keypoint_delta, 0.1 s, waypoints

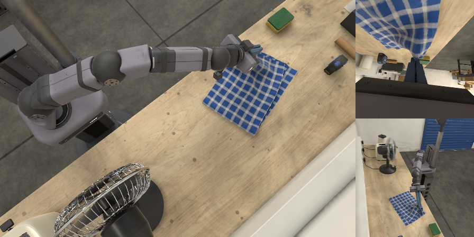R 290 836 483, 64 61 46, -58 -1 82, 2. Camera 926, 0 97 26, 100 0 0

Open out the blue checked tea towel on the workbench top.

R477464470507506477517504473
